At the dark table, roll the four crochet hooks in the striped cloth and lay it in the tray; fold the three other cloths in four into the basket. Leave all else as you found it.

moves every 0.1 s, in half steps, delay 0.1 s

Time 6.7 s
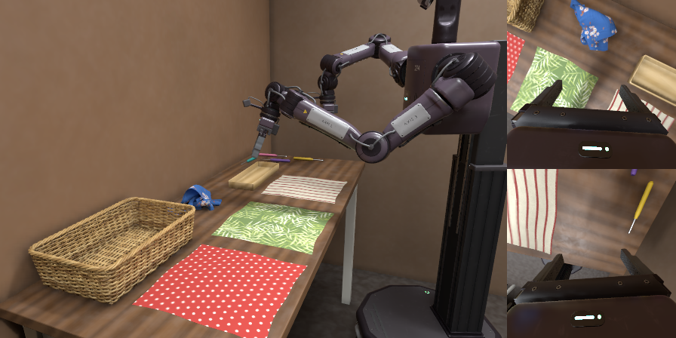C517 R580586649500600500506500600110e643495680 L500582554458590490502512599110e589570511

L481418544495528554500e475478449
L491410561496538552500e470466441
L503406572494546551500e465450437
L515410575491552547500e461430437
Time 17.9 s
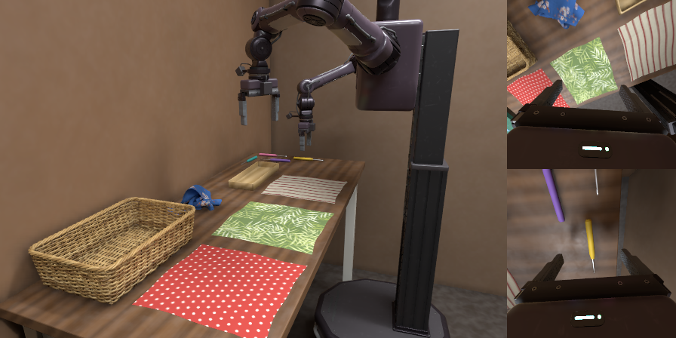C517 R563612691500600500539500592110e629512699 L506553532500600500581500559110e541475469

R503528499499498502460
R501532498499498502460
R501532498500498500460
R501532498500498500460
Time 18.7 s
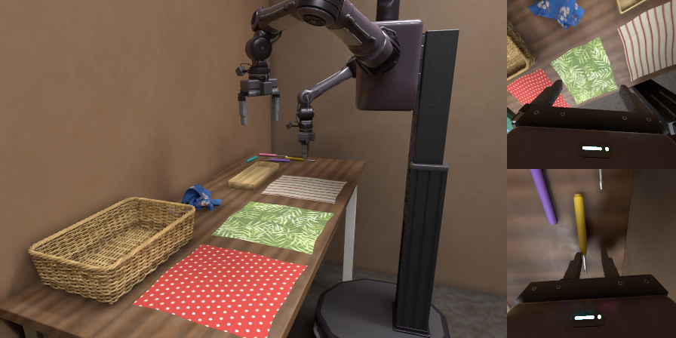C517 R563625691500600500537500593034e625517699 L506553532500600500581500559110e541475469

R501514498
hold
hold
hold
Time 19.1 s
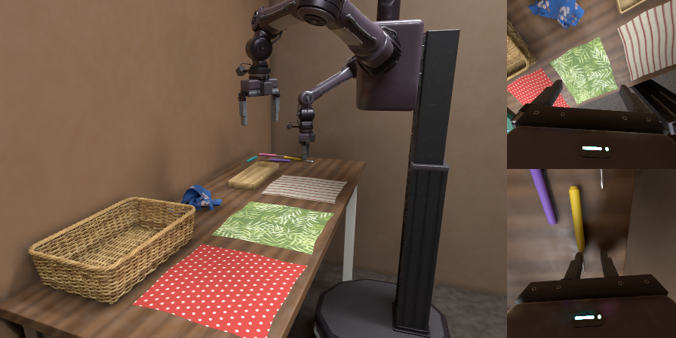C517 R563625690499600500537500593034e625517699 L506553532500600500581500559110e540475469

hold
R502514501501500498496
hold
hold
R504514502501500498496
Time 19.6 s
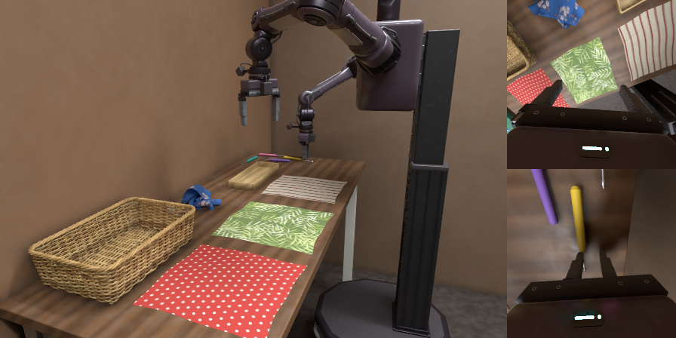C517 R563625690499600500537501593030e625517699 L506553532500600500581500559110e540475469

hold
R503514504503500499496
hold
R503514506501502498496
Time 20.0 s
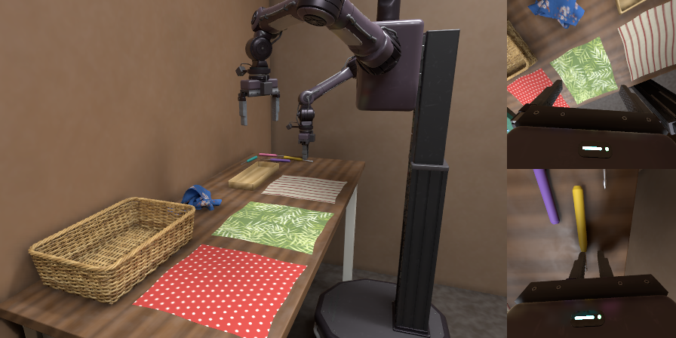C517 R562625690499600499536501593022e625517699 L506553532500600500581500559110e540475469

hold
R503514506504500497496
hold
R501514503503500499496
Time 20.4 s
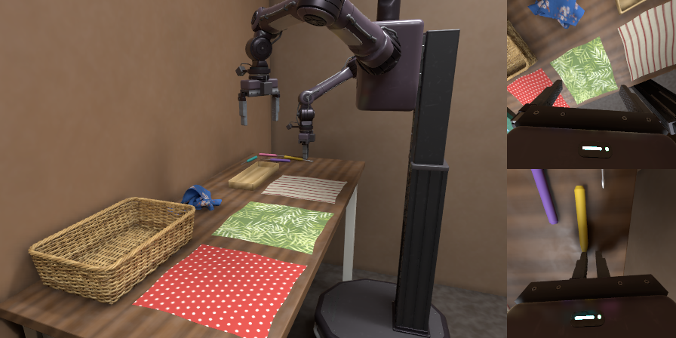C517 R563625690500600499537501593015e625517699 L506553532500600500581500559110e540475469

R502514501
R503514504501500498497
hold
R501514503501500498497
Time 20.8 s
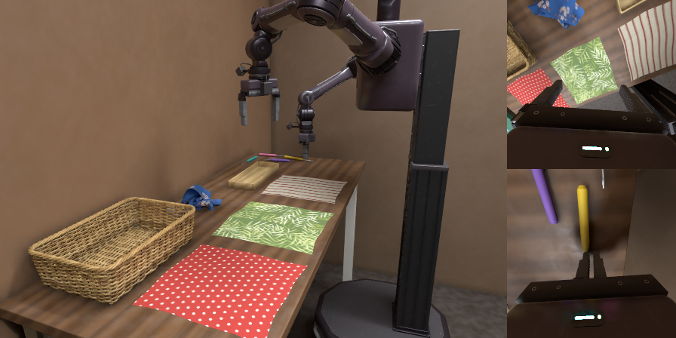C517 R563625690500600499537501593007e625517699 L506553532500600500581500559110e540475469

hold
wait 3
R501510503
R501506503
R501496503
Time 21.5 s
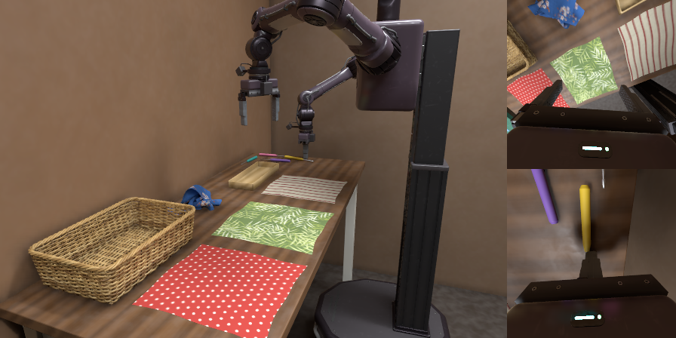C517 R563625690500600499537501593000e625517699 L506553532500600500581500559110e540475469

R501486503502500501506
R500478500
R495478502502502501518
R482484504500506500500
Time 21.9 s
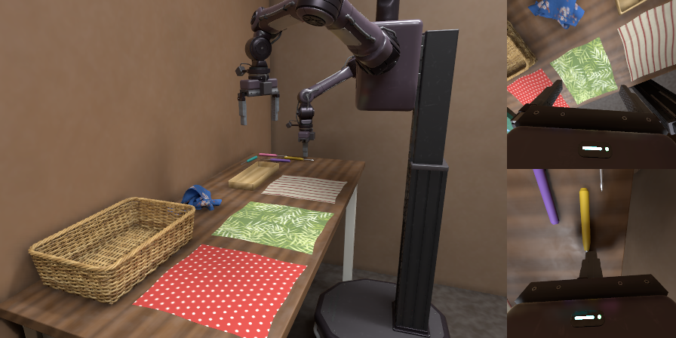C517 R562622691500600500537500593000e626516699 L506553533500600500581500559110e541475469

R469492507500508500537
R459498510500508500500
R457500509500510500523
R467500508500508500500
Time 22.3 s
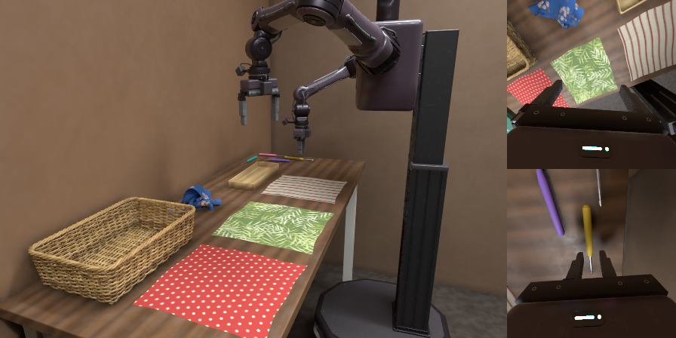C517 R556620692500600500542500591036e622517699 L506553532500600500581500559110e541475469

R479500505500504500500
R492502503
R498502499
hold
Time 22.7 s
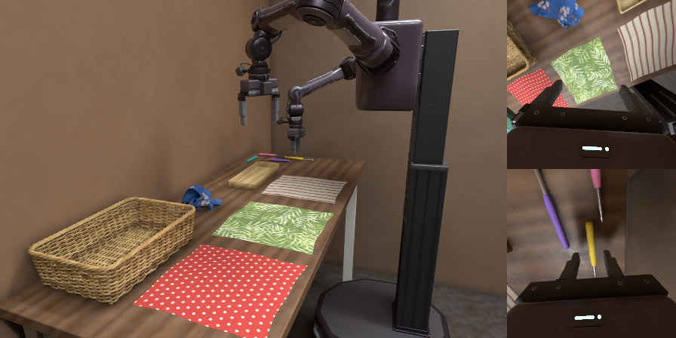C517 R551620694500600500545500589045e617519698 L506553532500600500581500559110e541475469

hold
R503504499
R503508499
R503512499
R503516499500498500500
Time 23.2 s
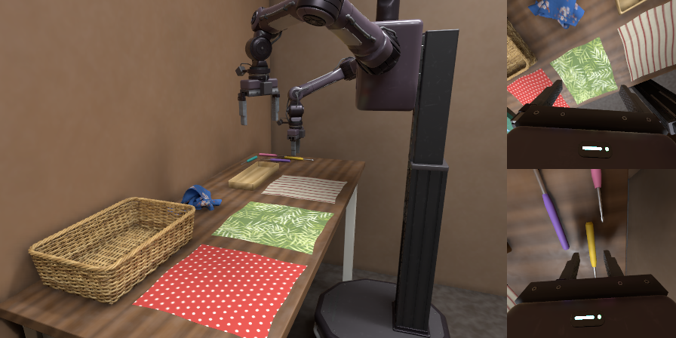C517 R551621694500600500545500589045e617519698 L506553532500600500581500559110e541475469

R502518501
R502518501500498500500
R503518499e494500499
R504516497502498501500
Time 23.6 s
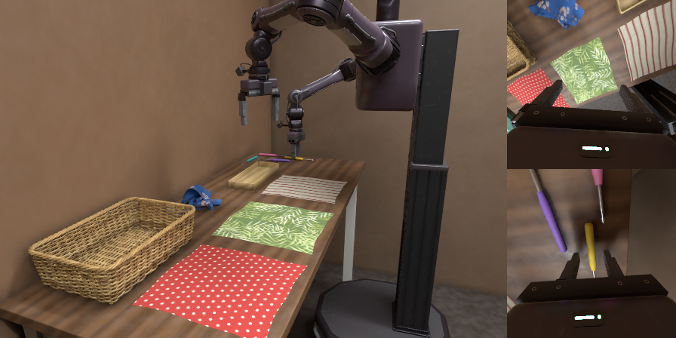C517 R551624694500600500544500590045e616520697 L506553532500600500581500559110e541475469

R501512498
R503510499500498500500
hold
hold
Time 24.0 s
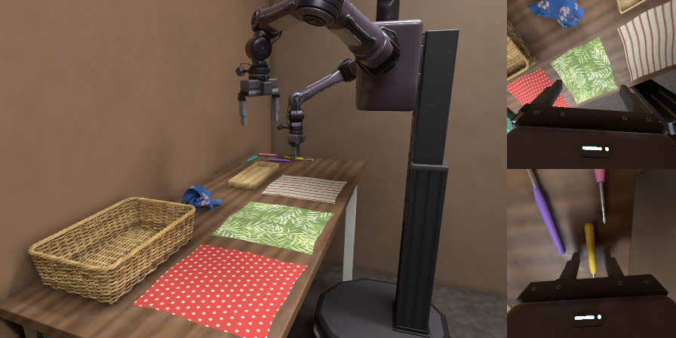C517 R551627694500600500543500590045e615521697 L506553532500600500581500559110e541475469

hold
R503502499500500500496
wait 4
R501502498500500500496
hold
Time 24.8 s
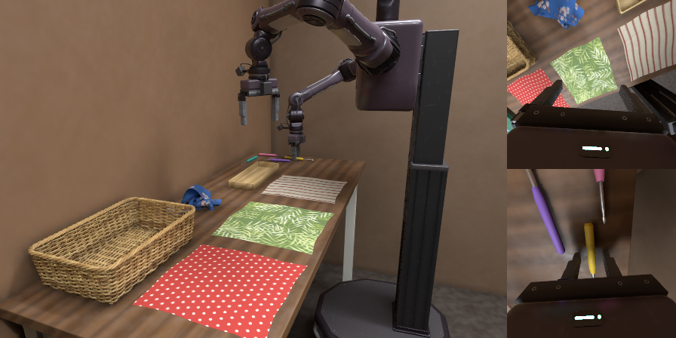C517 R551627694500600500543500590041e615521697 L506553532500600500581500559110e541475469

R501500498500500500496
hold
R500500500500500500496
R502502501
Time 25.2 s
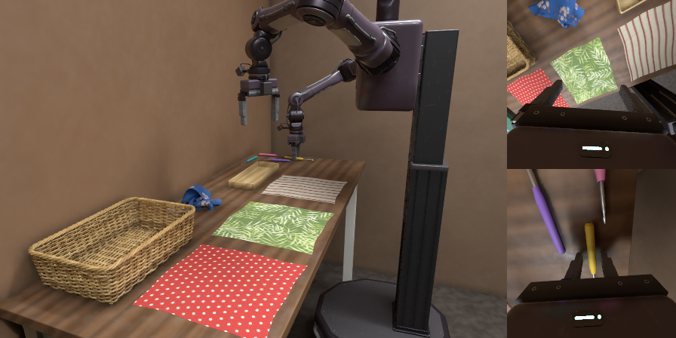C517 R551627694500600500543500590029e615521697 L506553532500600500581500559110e541475469

R503502499500500500496
hold
R501500498500500500496
hold
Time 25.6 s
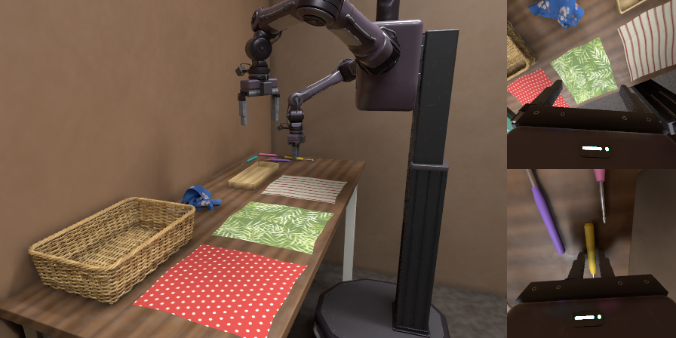C517 R551627694501600500543500590025e615521697 L506553532500600500581500559110e541475469

R500502500499500502496
hold
R503500499502500501496
R503500499
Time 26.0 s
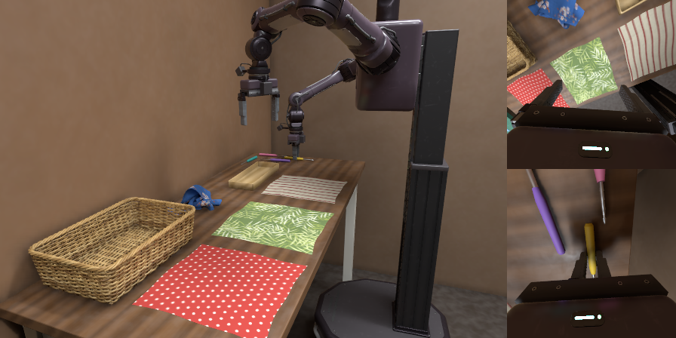C517 R551627694500600499543501590017e615521697 L506553532500600500581500559110e541475469

R503502499500500500496
hold
R501500498500500500496
hold
hold
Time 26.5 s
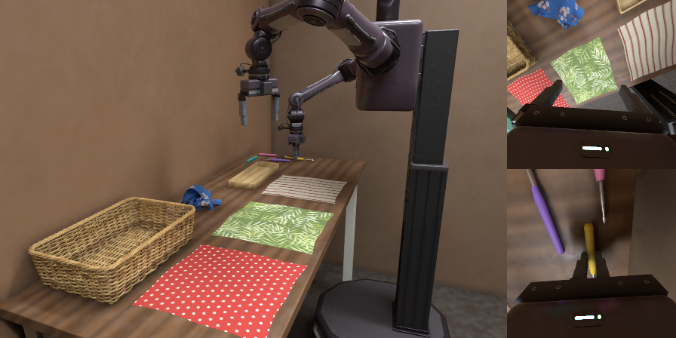C517 R551627694500600500543500590014e615521697 L506553532500600500581500559110e541475469

hold
R500494500
R500486500
R503476499
R503468499
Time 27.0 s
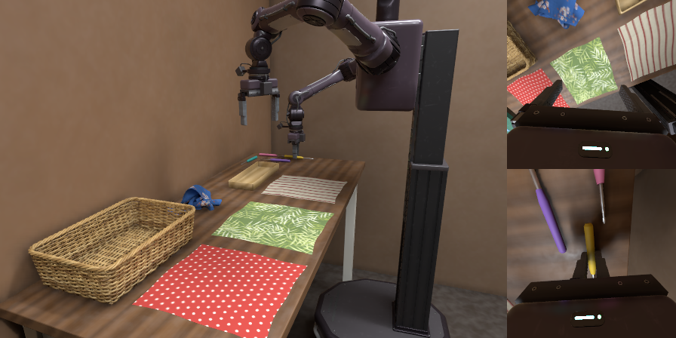C517 R551624694500600500543500590014e616520698 L506553532500600500581500559110e541475469

R501464494500498500500
R501466489500494500500
R498476474500486500500
R494486459500480500500
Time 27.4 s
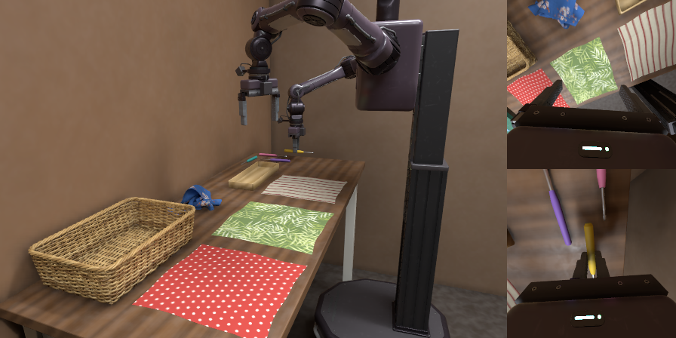C517 R551617692500600500539500592014e618517698 L506553532500600500581500559110e541475469

R494492447500474500500
R494498438500470500500
R493500435500468500500
R493500435500468500500e471502494
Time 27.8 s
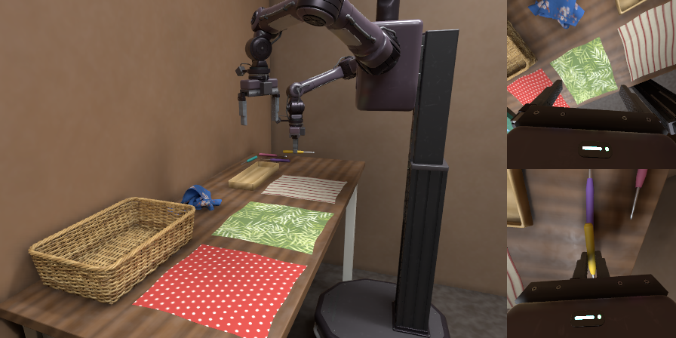C517 R549615680500600500519500598014e615518698 L506553532500600500581500559110e541475469

R493500435500468500500
R491500435500468500500
R493502435498468499500
R492500437500468500500
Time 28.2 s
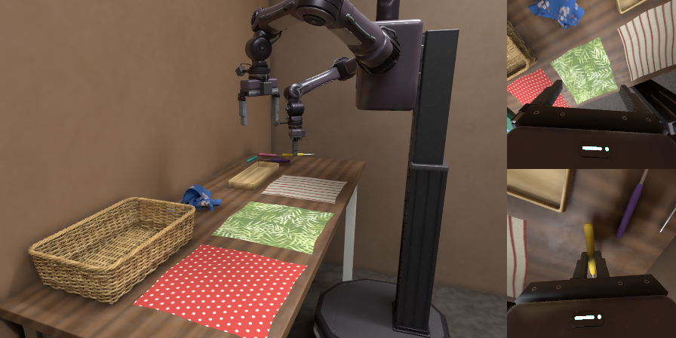C517 R547615664500600500491500600014e607520696 L506553532500600500581500559110e540475469

R492500437500468500500
R493500435500468500500
R492500437500468500500
R493500435500468500500e453496482
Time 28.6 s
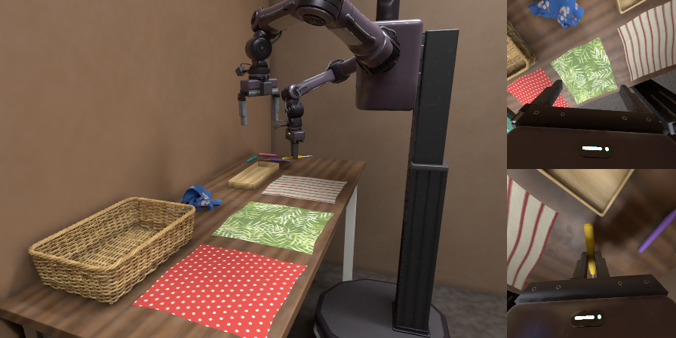C517 R545615652500600500470500595014e601522694 L506553532500600500581500559110e540475469

R493500435500468500500e446488479
R492500437500468500500e449494476
R493500435498468499500e449490473
R493500435499468502500e448488471
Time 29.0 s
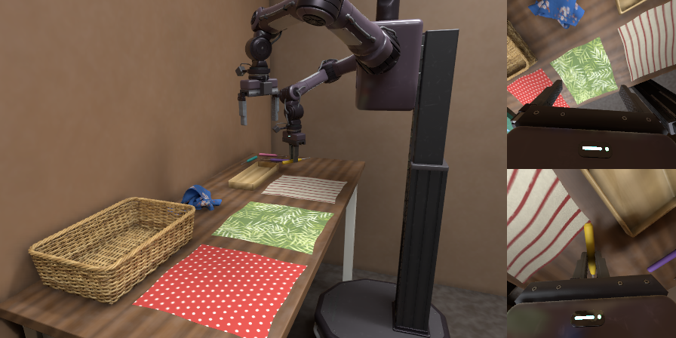C517 R543615637500600500447500585014e590521689 L506553532500600500581500559110e541475469

R492500437499468502500e451496468
R494500438500468500500e453500464
R492498437500470500500e447486459
R493500435500470500500e447486454
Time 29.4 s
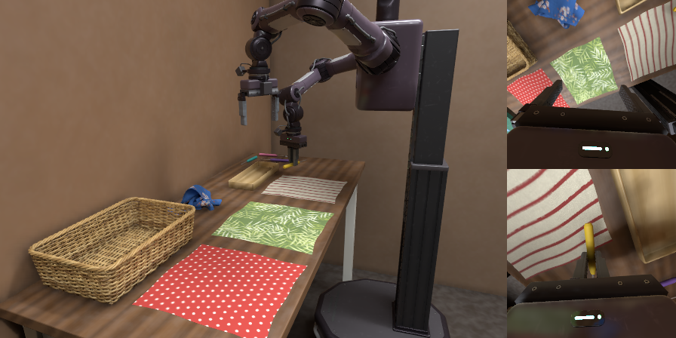C517 R541614623500600500428500569014e579520682 L506553532500600500581500559110e541475469

R492502437500472500500e457498457
R494506438500476500500e462506456
R496510439499480502500
R497514437499484502500
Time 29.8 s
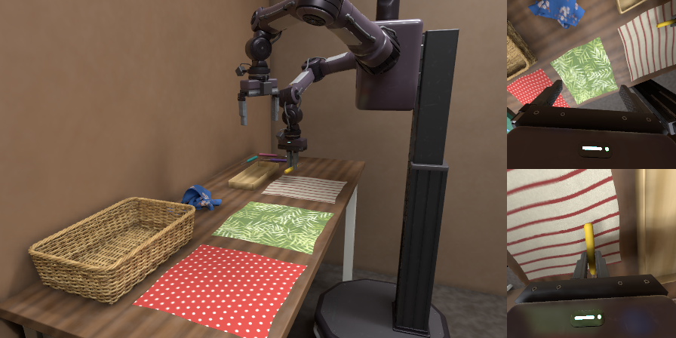C517 R539615609500600500416500554014e569518672 L506553532500600500581500559110e540475469

R497516437500486500500
R496516439500488500500
R496514442500488500500
R498514447499488502500
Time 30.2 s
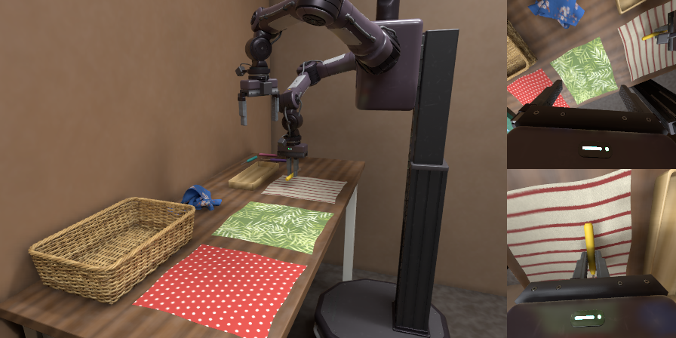C517 R537618595500600500410500544014e562522660 L506553532500600500581500559110e540475469

R499512459499492502500
R499508475500496500500
R501504489
R502502496
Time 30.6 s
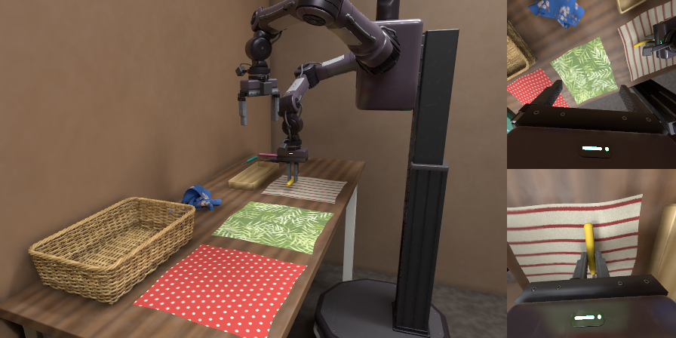C517 R537620588500600500408500539014e559524652 L506553532500600500581500559110e540475469

hold
R502500501
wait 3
R501500503
hold
hold
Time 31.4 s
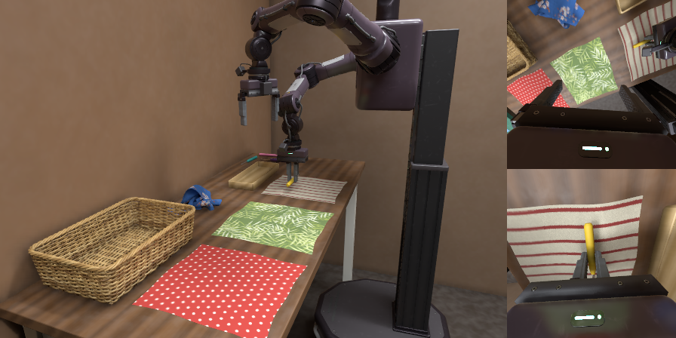C517 R537620588500600500408500539014e559524652 L506553532500600500581500559110e541475469

hold
R502504501
R502508501
R504512502
R502514501
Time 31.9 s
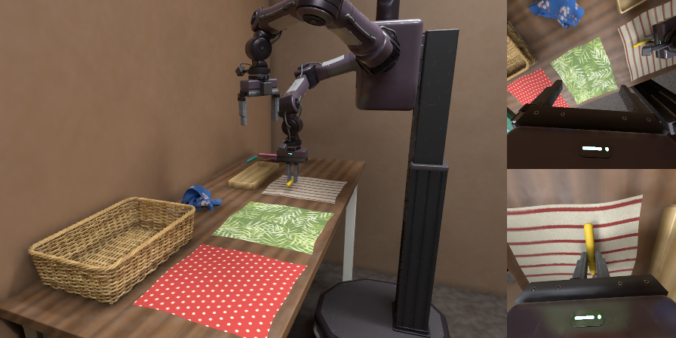C517 R536621588500600500408500539014e559525652 L506553532500600500581500559110e541475469

R502516501
R503516499
R503516499e497500496
R502516501
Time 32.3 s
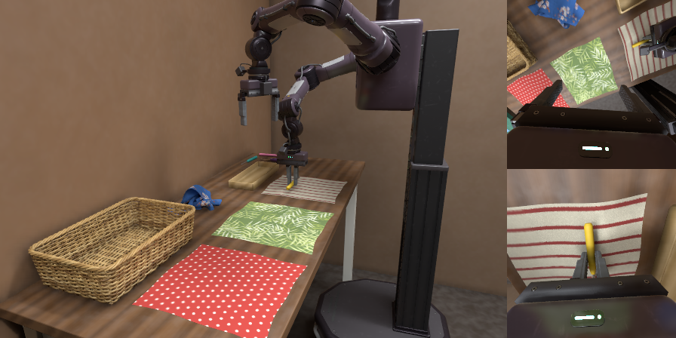C517 R537624588500600500408500539014e559526651 L506553532500600500581500559110e541475469

R502512501
R502508501
hold
hold
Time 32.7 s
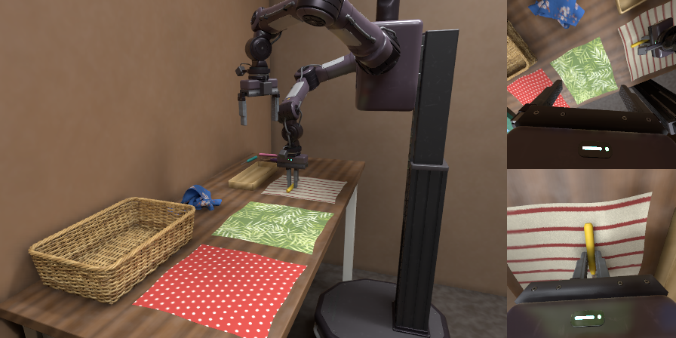C517 R537626588500600500408500539014e559527650 L506553532500600500581500559110e541475469

hold
R503502499500500500510
R502502501500500500508
R502500501
R502500501
hold
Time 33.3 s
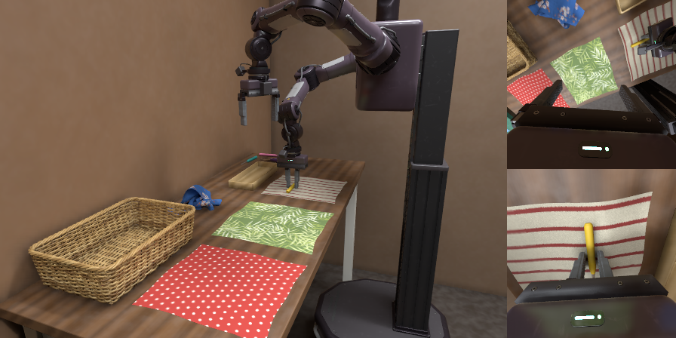C517 R536626588500600500408500539022e559527650 L506553532500600500581500559110e541475469

hold
hold
hold
R502496501
R502490501
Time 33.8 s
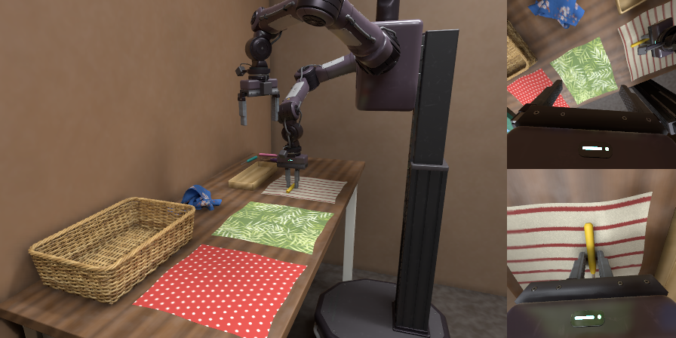C517 R537626588500600500408500539022e559527650 L506553532500600500581500559110e541475469

R502482501
R503476504500500500503
R502472513500502500500
R501472523500506500511
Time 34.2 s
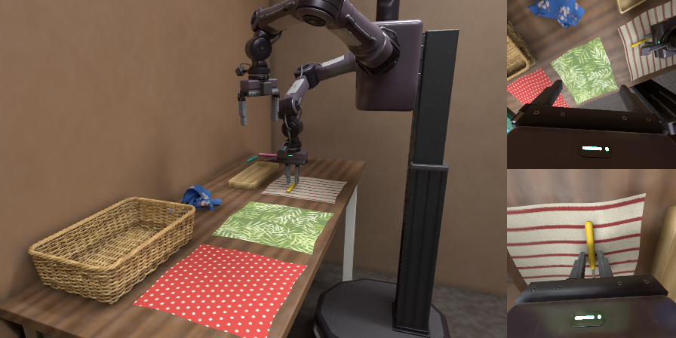C517 R537622588500600500408500539022e559525652 L506553532500600500581500559110e541475469

R501472541500512500500
R504474558500518500512e517472549
R503476567500520500500e522468557
R502478571500522500504e529474558
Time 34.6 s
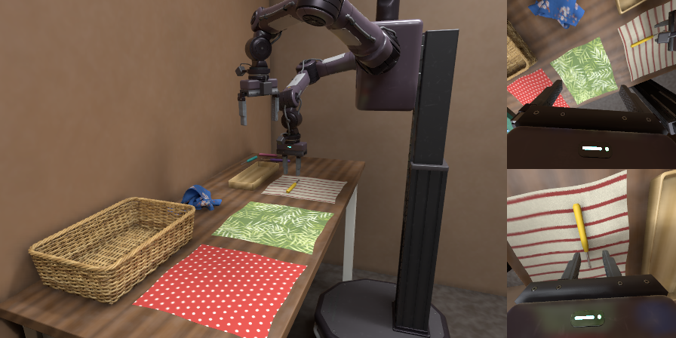C517 R537615598500600500413500549041e561520660 L506553532500600500581500559110e541475469

R499484576500524500500
R495488579500526500500
R491494583500528500500
R488500588500530500500
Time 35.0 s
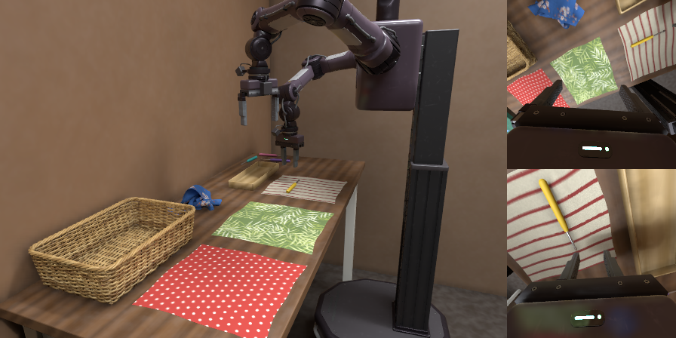C517 R536611615500600500424500565045e569516673 L506553532500600500581500559110e541475469

R488502588500532500500
R488502588500532500500
R488502588500532500500e537488533
R488502588500532500500
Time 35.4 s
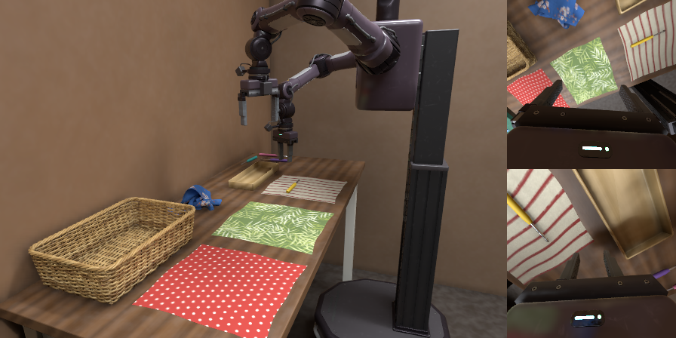C517 R533612635500600500442500581045e579515683 L506553532500600500581500559110e541475469

R486500587502532501500
R486500587502532501500
R486502587500532500500
R488502588500532500500
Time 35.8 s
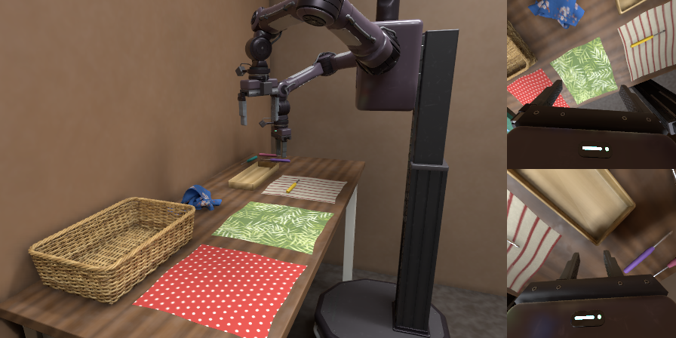C517 R529611655500600500464500593045e587513689 L506553532500600500581500559110e541475469

R488502588500532500500
R489502587500532500500e508494506
R487502586502530501500
R486500587502530501500
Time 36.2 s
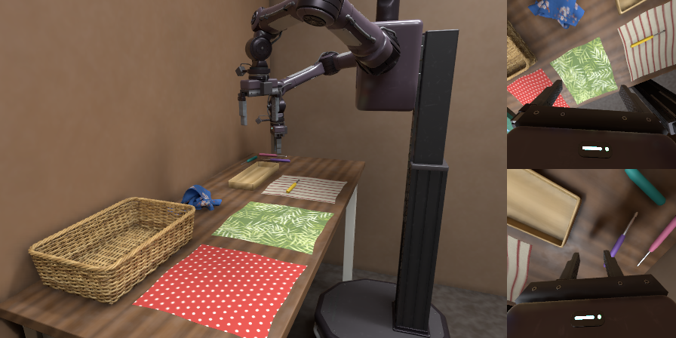C517 R526612675500600500488500599045e591512691 L506553532500600500581500559110e541475469

R486500587500532500500
R488500588500532500500
R487502586502530501500
R488506579502530501500
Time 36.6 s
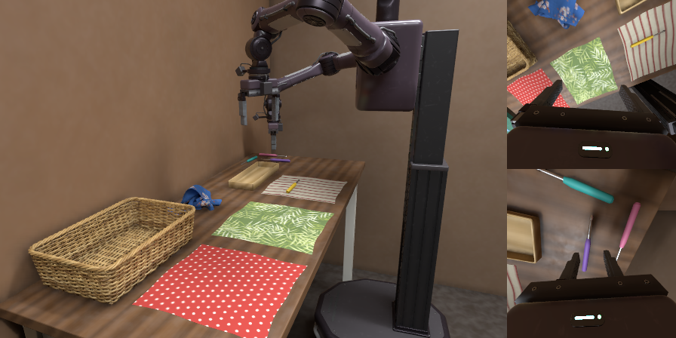C517 R523612695500600500512500599045e591513691 L506553532500600500581500559110e541475469

R487514568500526500500
R488520557500520500500
R489526546502516501500
R492530537502514501500
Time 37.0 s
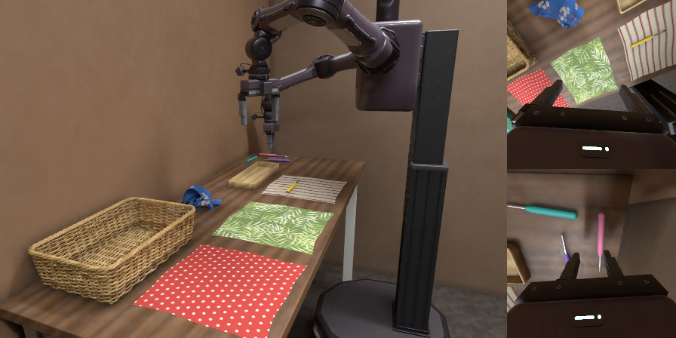C517 R520615709500600499530500595045e585516687 L506553532500600500581500559110e541475469

R493524526502510501500
R496516516500506500500
hold
hold
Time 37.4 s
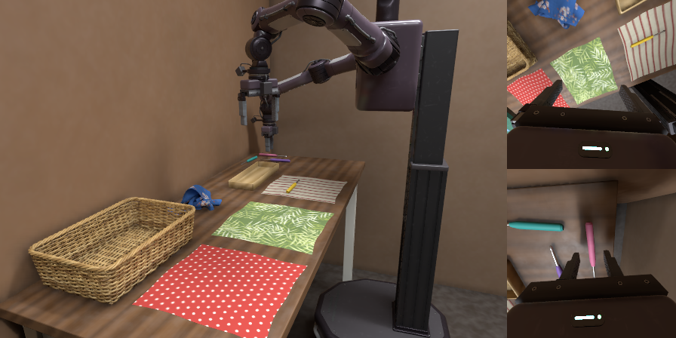C517 R519619714500600499536500593045e578520680 L506553532500600500581500559110e541475469

R503500499502500501500
hold
hold
hold
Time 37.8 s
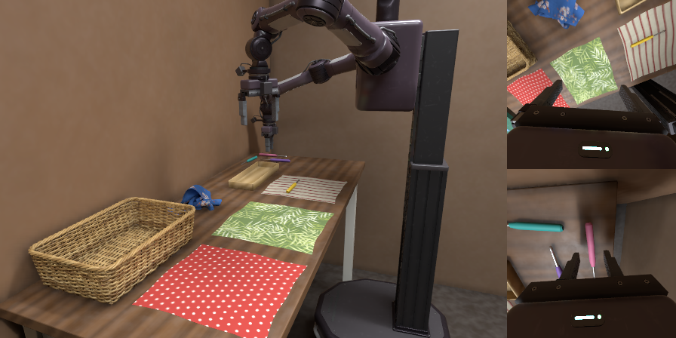C517 R519619714500600500536500593045e578520681 L506553532500600500581500559110e541475469

hold
R504500497
hold
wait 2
R502504496
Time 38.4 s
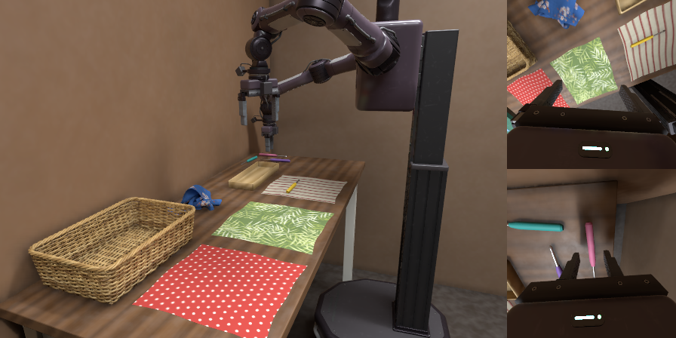C517 R519619714500600500536500593045e578520681 L506553532500600500581500559110e541475469

R502508496
R503512499
R503516499
R503518499
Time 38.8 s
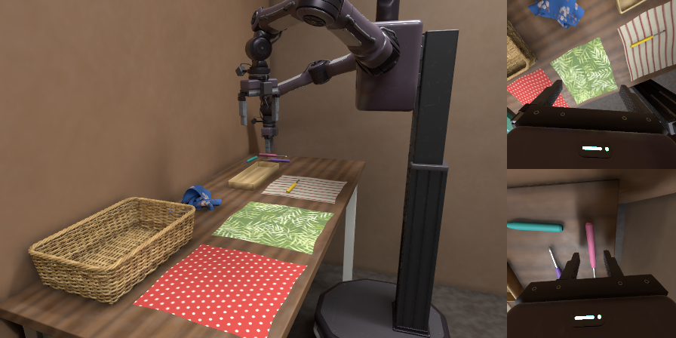C517 R519621714500600500536500593045e578521680 L506553532500600500581500559110e541475469

R503518499500498500500
R503518499
R503518499
R501514498
